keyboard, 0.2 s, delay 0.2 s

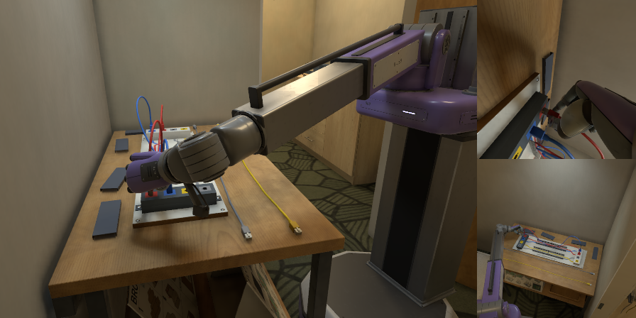R -189 289 626, -14 48 87, -98 6 -19, 0, tips 16 40 121, 16 62 122, 7 32 69, -8 29 63, -17 31 56. Base. Camera 349, 0 35 94, 100 0 0

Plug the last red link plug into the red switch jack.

> r1 thumb 1 7 -6 index 2 -7 -5
